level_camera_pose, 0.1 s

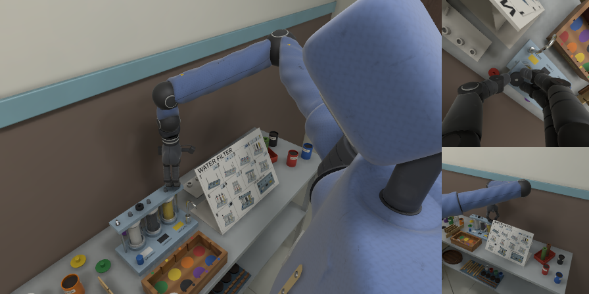R -168 758 837, 0 100 0, -3 0 -100, 17, tips 0 -21 176, 15 18 178, -15 19 177. Base. Camera 1822, 1 58 81, 100 -2 0
R458689459500600500497500400017t500500500i500500500m500500500 B500500500

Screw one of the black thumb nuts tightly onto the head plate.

R458690459500600500457500410002t500511496i500491497m500490496
